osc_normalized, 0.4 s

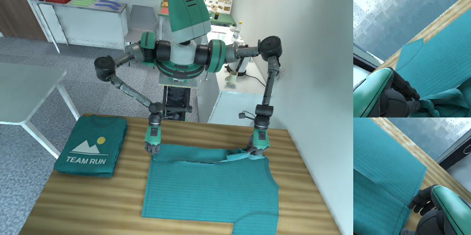R 565 -107 70, -1 -1 -100, 100 0 -1, 39, tips 15 20 124, 21 74 125, 4 74 125, -12 75 122, -27 77 109. L 587 370 134, 0 1 -100, -100 -1 0, 0, tips 15 -39 125, 21 -53 126, 4 -51 126, -13 -47 122, -28 -49 109. Base. Camera 992 -67 829, -64 6 -76, -2 99 10

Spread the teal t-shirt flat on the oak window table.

[0.000, 0.000, 0.000, 0.000, 0.000, 0.000, 0.17, 0.000, 0.000, 0.000, 0.000, 0.000, 0.000, 0.000, 0.000, 0.000, 0.000, 0.000, 0.000, 0.000, 0.000, 0.000, 0.010, -0.003, -0.003, 0.000, 0.000, 0.000, 1.00, 0.000, 0.000, 0.000, 0.000, 0.000, 0.000, 0.000, 0.000, 0.000, 0.000, 0.000, 0.000, 0.000, 0.000, 0.000, 0.000, 0.000, 0.000]
